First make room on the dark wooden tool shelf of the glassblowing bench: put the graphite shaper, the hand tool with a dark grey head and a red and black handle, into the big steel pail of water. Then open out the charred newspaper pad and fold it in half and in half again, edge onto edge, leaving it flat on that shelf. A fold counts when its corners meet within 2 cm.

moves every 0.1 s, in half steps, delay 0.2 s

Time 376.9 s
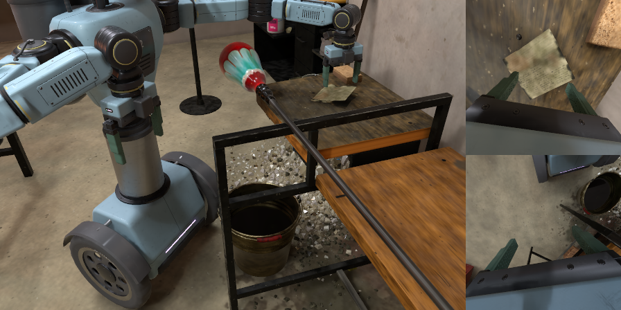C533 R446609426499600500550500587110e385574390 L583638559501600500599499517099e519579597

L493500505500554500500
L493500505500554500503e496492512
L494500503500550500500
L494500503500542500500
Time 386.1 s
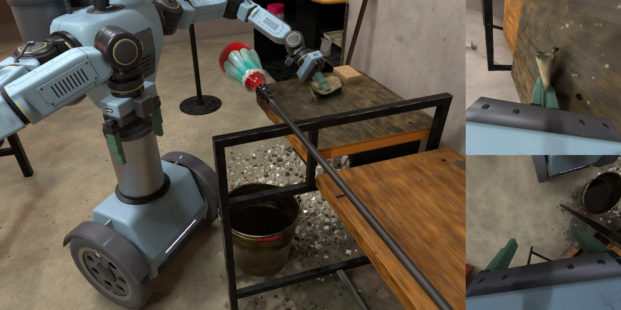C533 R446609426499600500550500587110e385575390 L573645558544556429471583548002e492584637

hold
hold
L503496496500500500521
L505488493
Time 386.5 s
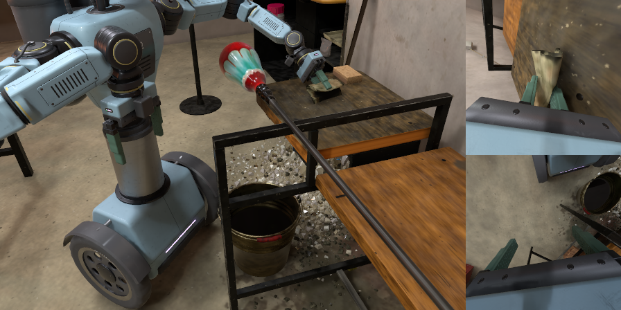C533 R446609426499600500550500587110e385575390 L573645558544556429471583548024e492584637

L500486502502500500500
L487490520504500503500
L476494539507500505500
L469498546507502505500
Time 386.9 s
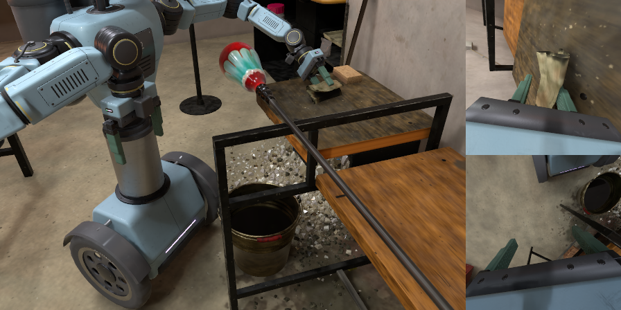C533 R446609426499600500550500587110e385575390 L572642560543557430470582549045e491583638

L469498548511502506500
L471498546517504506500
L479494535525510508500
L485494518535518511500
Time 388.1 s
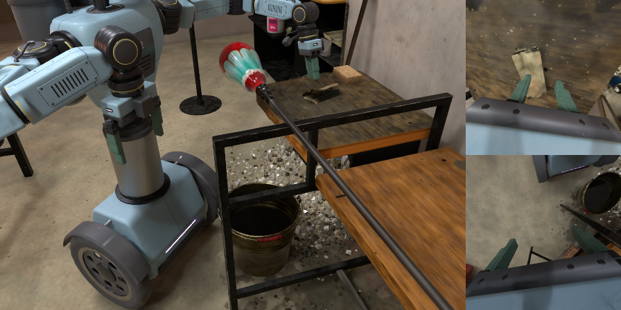C533 R446609426499600500550500587110e385575390 L564638573511597479491522597048e499581631

L508500485512554500505
L508500485510554499500
L508502485510554499506
L508502487510554499500
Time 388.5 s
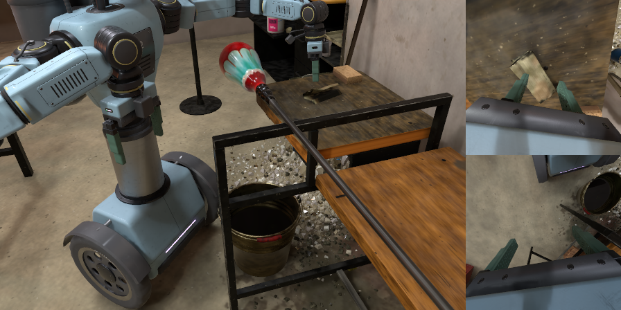C533 R446609426499600500550500587110e385575390 L565638571505599486525512596058e503583626

L508500485510554499505
L508500485510554499500
L510500487510550499504
L508500489508544499500
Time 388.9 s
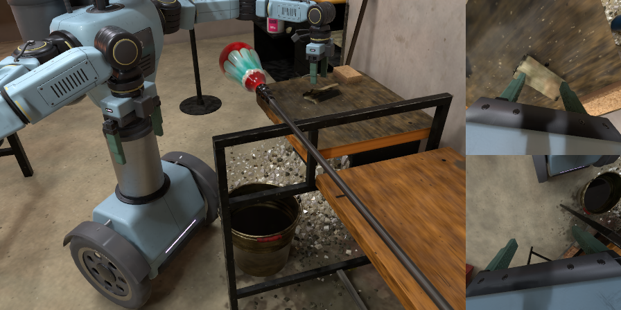C533 R446609426499600500550500587110e385575390 L567638567501600493561505579069e508584620

L507500491506536499500
L505502493506528499500
L503500496504516501500
hold
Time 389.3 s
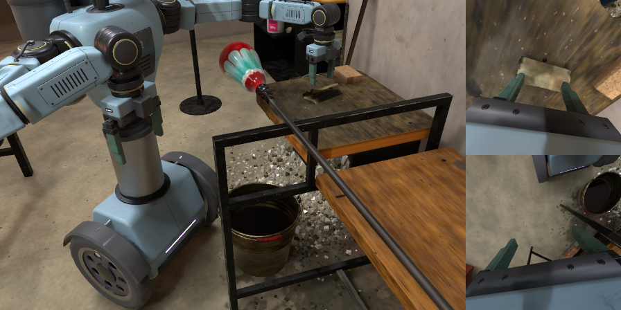C533 R446609426499600500550500587110e385575390 L569638565500600499583501556073e511584615

L500500498
hold
hold
L494508513500500498500
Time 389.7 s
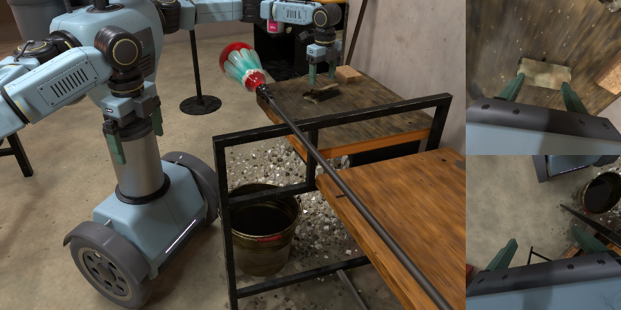C533 R446609426499600500550500587110e385575390 L569638565500600500585500552073e512584613

L491518523
L491530521
L494542513e492504511
L497542506
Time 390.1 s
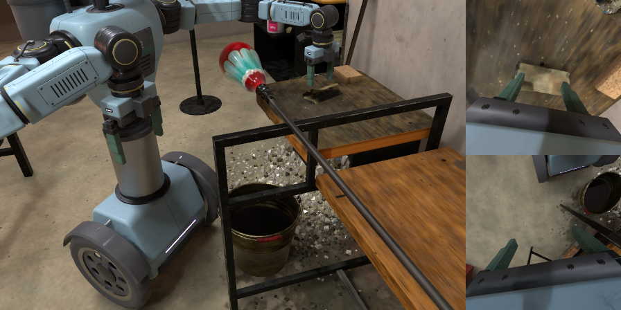C533 R446609426499600500550500587110e385575390 L568641568501600500585500552073e510585616

L500538502
L500530500
L500520500
L498518502
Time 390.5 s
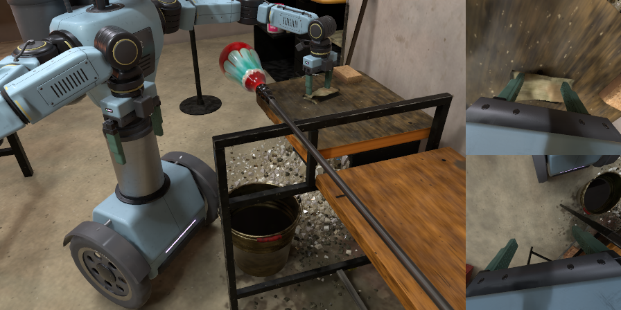C533 R446609426499600500550500587110e385575390 L567649569501600500585500552073e509586617

L498510502502500500503
L500490502500500500503
L500470500500500500500
L503448494500500500497
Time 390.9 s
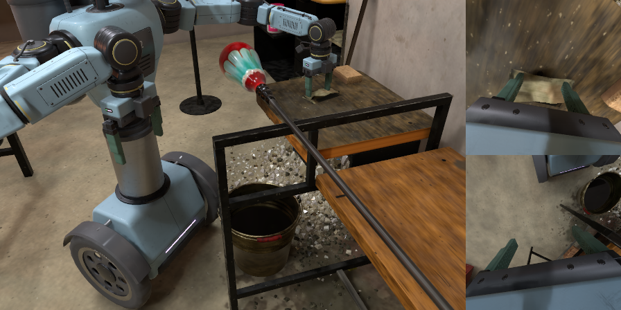C533 R446609426499600500550500587110e385575390 L567650569500600500585500552076e509587617

L506442489
L511462481
L515486476
L511498481
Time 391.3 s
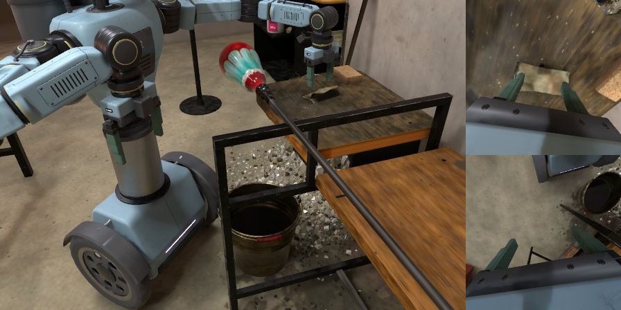C533 R446609426499600500550500587110e385575390 L568640567500600500585500552073e510585616

hold
L500500502500500500503
L500500502500500500503
L500500500
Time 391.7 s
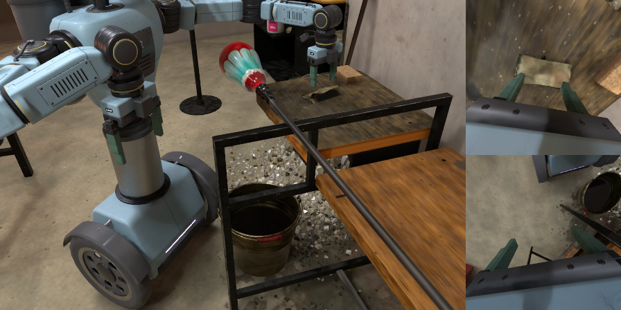C533 R446609426499600500550500587110e385575390 L570639564500600500585500552076e512585613

hold
hold
L494506511500498500478
L487510520500498500460
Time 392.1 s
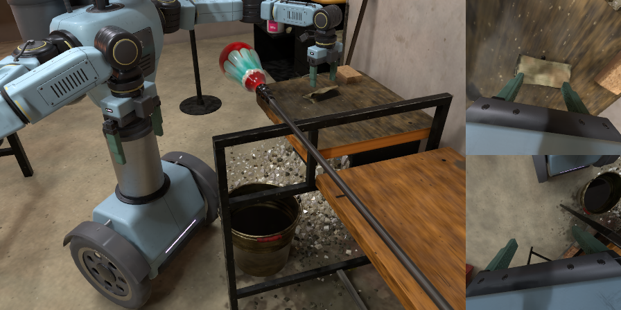C533 R446609426499600500550500587110e385575390 L570639564500600500585500552076e512585613

L483516524500498500460
L485520520500496500464
L492528513
L497534508500500500492
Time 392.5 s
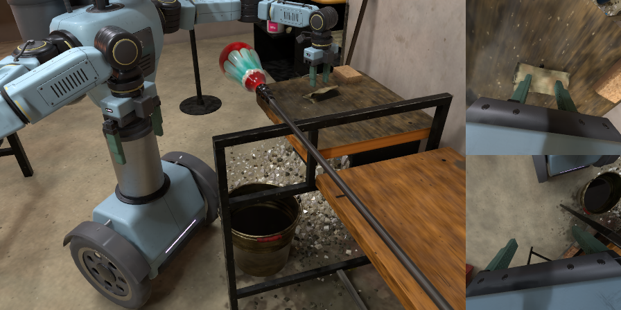C533 R446609426499600500550500587110e385575390 L567642569500600500584500554032e509585617

L498532502
L498526500
L500516498
hold
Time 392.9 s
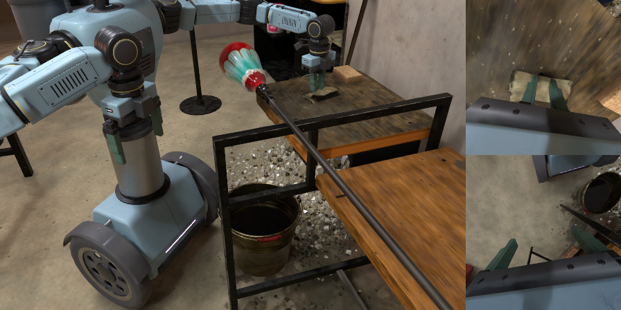C533 R446609426499600500550500587110e385575390 L566648570500600500584500554024e508587618

hold
hold
L500504500
L500508500
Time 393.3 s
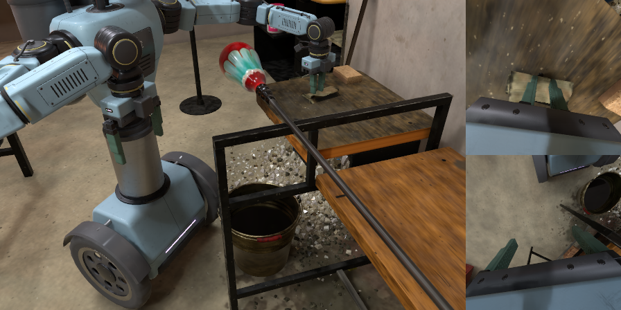C533 R446609426499600500550500587110e385575390 L566650570500600500584500554024e509587618

L500510500
L500510500
L500510500500500500511
L500512502
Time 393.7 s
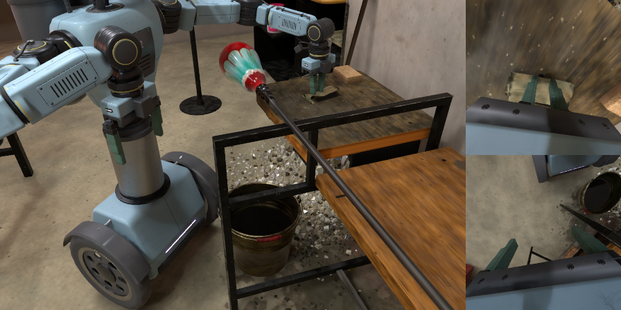C533 R446609426499600500550500587110e385575390 L566650570501600500584500554024e509588618

L500514502
L500514502
L500514502502500500512
hold
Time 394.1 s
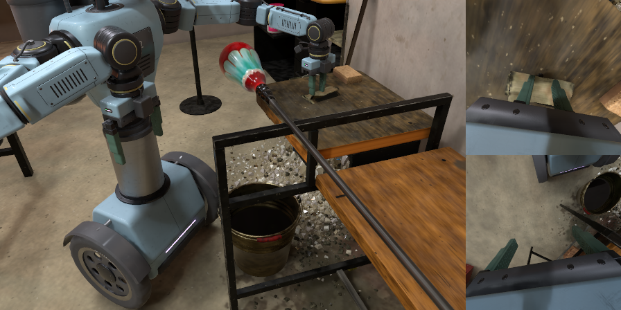C533 R446609426499600500550500587110e385575390 L566650570501600499584500554034e508588618

L498516500
hold
L498516500502500502512
hold
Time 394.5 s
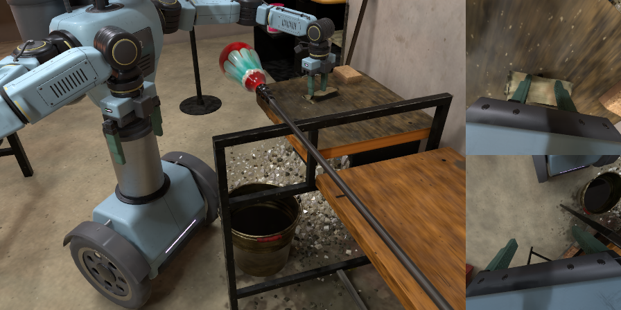C533 R446609426499600500550500587110e385575390 L567650570501600500584499554045e509588618

L498514502
hold
L498516502500500500512
hold
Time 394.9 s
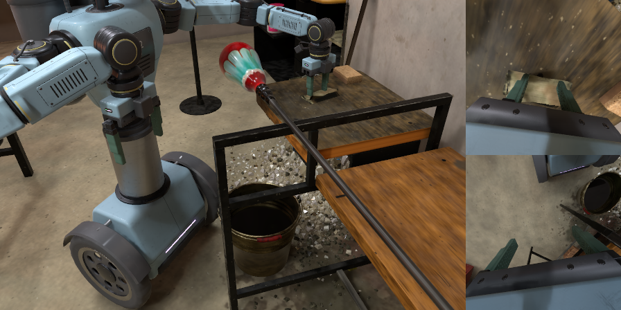C533 R446609426499600500550500587110e385575390 L567650570500600500584500554056e509588617

hold
L500514502
L500514502502500500513
hold
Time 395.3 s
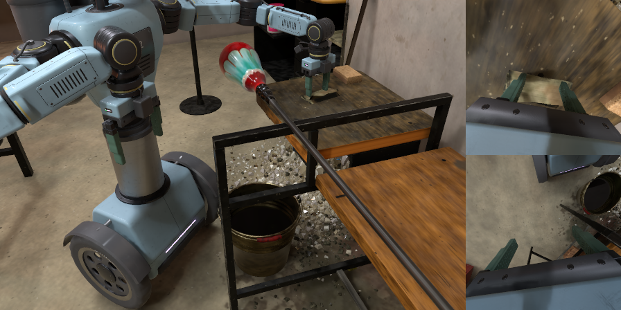C533 R446609426499600500550500587110e385575390 L566650569501600499584500554067e509588618

L498516502
hold
L498516502502500500512
hold
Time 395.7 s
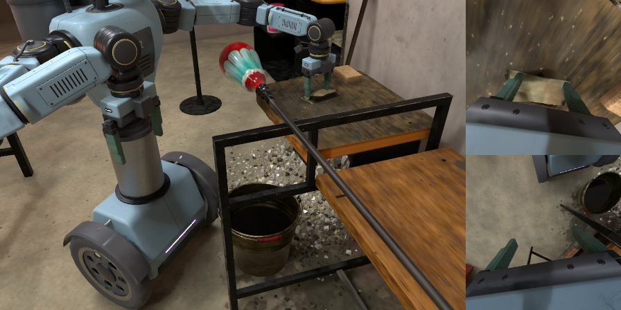C533 R446609426499600500550500587110e385575390 L567650570501600499584500555079e509588618

hold
hold
L498514502502500500511
hold
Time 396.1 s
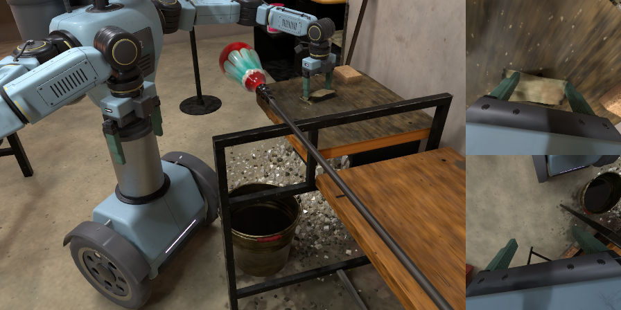C533 R446609426499600500550500587110e385575390 L567650570500600499584500555091e509588618

L498514500
hold
L498516500
hold
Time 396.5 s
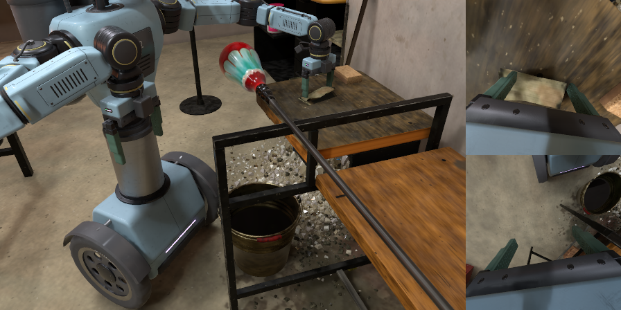C533 R446609426499600500550500587110e385575390 L567651570500600499584501555101e509588617

hold
hold
L500486500
L498470500504502499494
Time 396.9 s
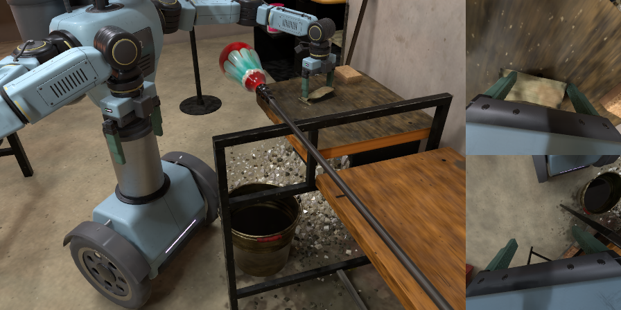C533 R446609426499600500550500587110e385575390 L567651570500600499584501555101e509588617

L501454492
L501452482502500498479
L503470466
L504496456500500498476
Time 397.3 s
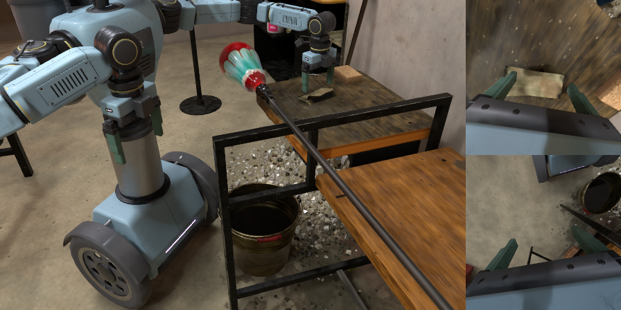C533 R446609426499600500550500587110e385575390 L566643568500600501584500554102e509586617

L505522466
L502540484
L501540496
L500532498
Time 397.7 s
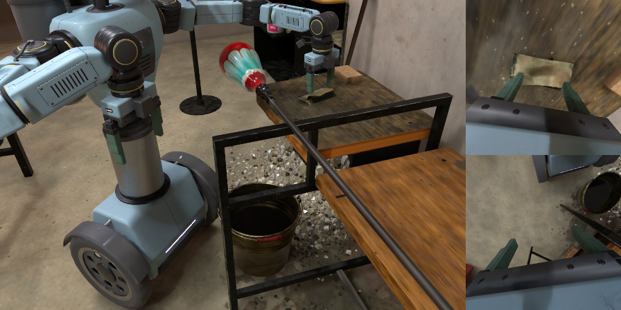C533 R446609426499600500550500587110e385575390 L567644561501600501584499554078e512587612

L500518498
hold
hold
hold
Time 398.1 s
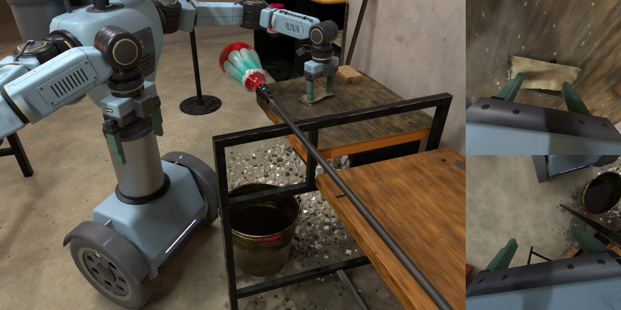C533 R446609426499600500550500587110e385575390 L567650561501600501584499554078e512589611

L500504502
L500506502
L500508500
L500510500
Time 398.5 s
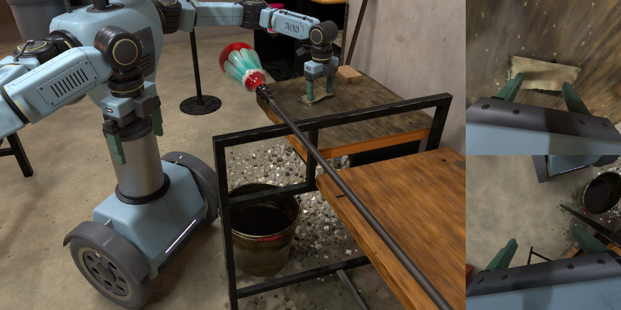C533 R446609426499600500550500587110e385575390 L567650561501600501584499554078e512589612

hold
hold
L500486500
L500470500502502500497
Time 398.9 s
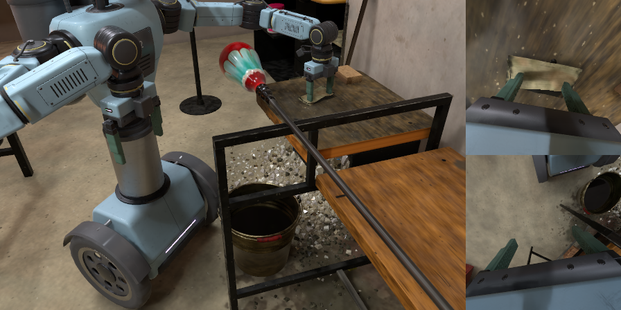C533 R446609426499600500550500587110e385575390 L567650561501600500584499554078e512590612

L504458503500514500500
L506460503500526500495
L510474503500538500500
L510492503500548500495
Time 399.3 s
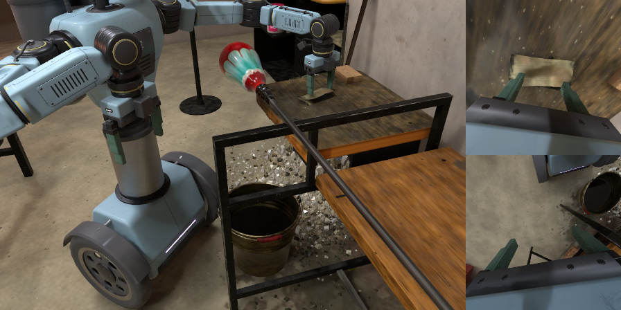C533 R446609426499600500550500587110e385575390 L568644561501600501588499548069e512588612

L511500506500554500500
L511500506500554500494
L512500504500554500500
L511500506500554500495
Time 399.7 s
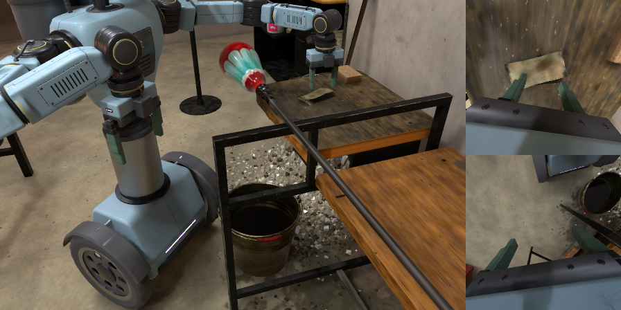C533 R446609426499600500550500587110e385575390 L570642562501600501599499513059e512587611

L511500506500554500500
L511500506500554500494
L510500503500554500500e503492496
L512500504500554500495
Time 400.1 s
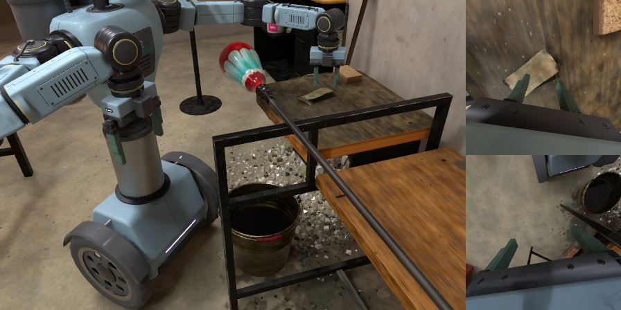C533 R446609426499600500550500587110e385575390 L573642563500600500595500468047e513587610

L511500506500554498500
L511500506500552498495
L509500505500548500500
L508500503500542500500
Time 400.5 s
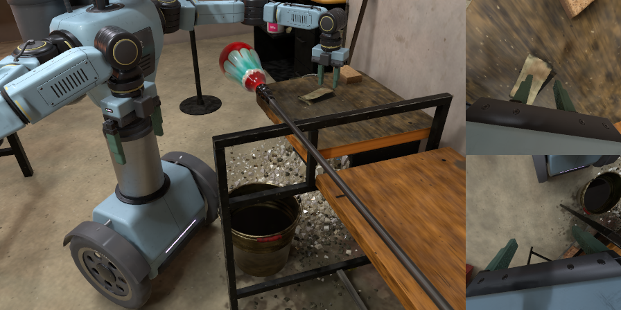C533 R446609426499600500550500587110e385574390 L575642564501600500577499436037e514586609

L506500503500532500500
L506500503500520500500
L502500500500510500500
hold
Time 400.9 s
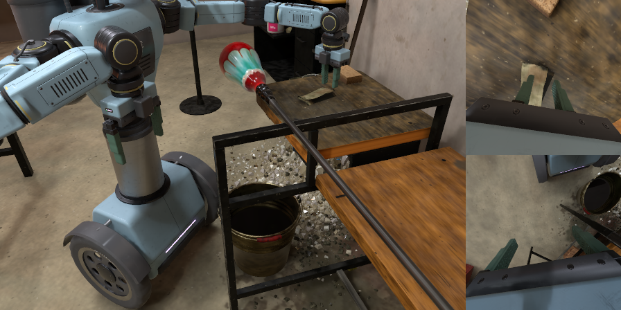C533 R446609426499600500550500587110e385574390 L576642565500600500555500417037e514586608

hold
hold
L502514498504498503492
L503524496506498503490
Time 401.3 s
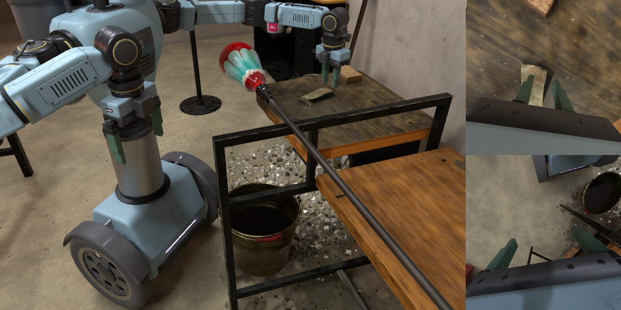C533 R446609426499600500550500587110e385574390 L576642565501600500554499416037e514586608

L503528496504500503500
L502526500
L500524500
L500520498
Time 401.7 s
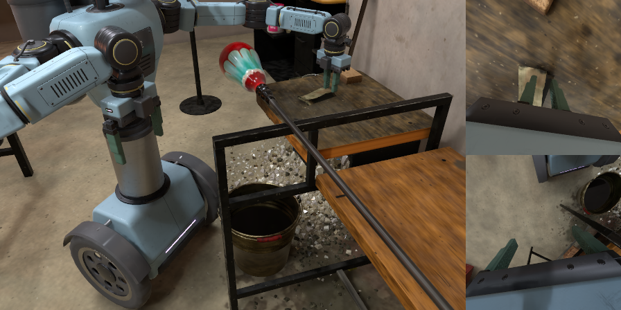C533 R446609426499600500550500587110e385574390 L577647565499600502555503416027e515588605

L500512500
hold
hold
hold
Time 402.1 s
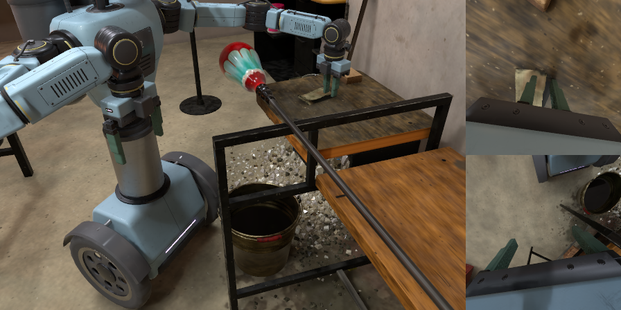C533 R446609426499600500550500587110e385574390 L577650565499600502554503416027e515589605

L500502500
L500506500
L500512500
L500514500
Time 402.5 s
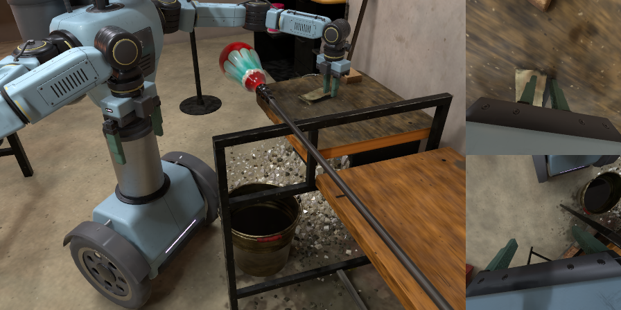C533 R446609426499600500550500587110e385574390 L577650565499600502555503416027e515589605

L500516500
hold
hold
hold
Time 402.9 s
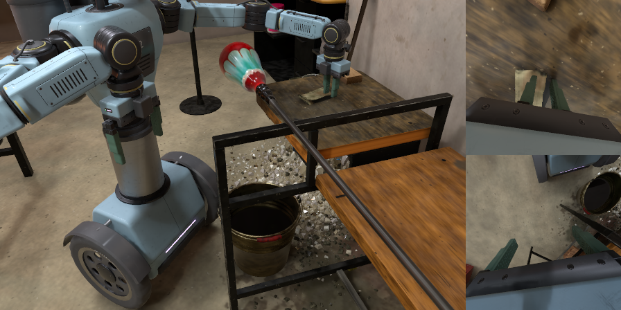C533 R446609426500600500550500587110e385574390 L577650565499600502555502416027e515590605

L500516502500500500500
L500516500500500500496
hold
L503514496500500502494
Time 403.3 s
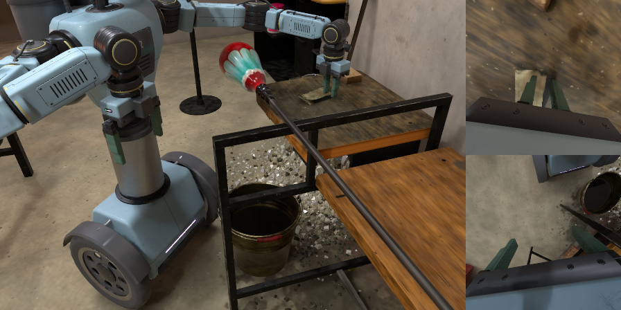C533 R446609426499600500550500587110e385575390 L577650565500600502555502416024e515590605

L503516496
L503516496500500500495
L501516494
L501514496
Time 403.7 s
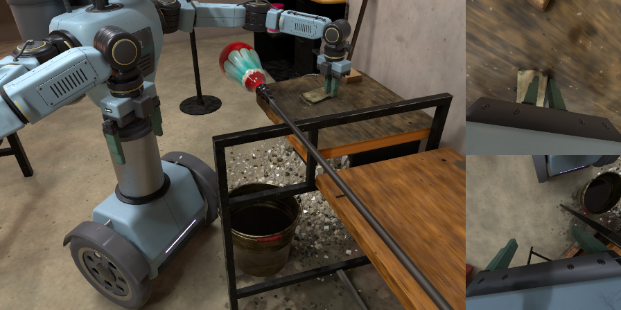C533 R446609426499600500550500587110e385575390 L577650564499600501555502416015e515590604

hold
hold
hold
L500490500
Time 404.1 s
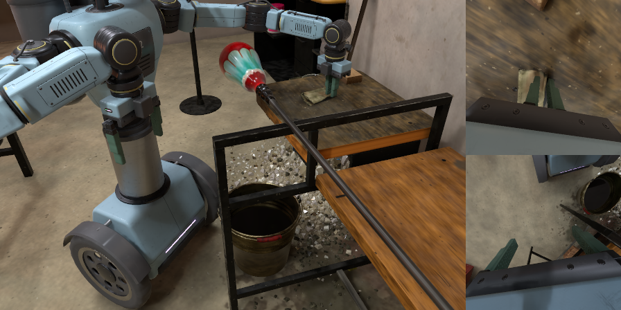C533 R446609426499600500550500587110e385575390 L577650564499600502555502416015e515590604

L500478498
L500466498
L500472500
L500488502
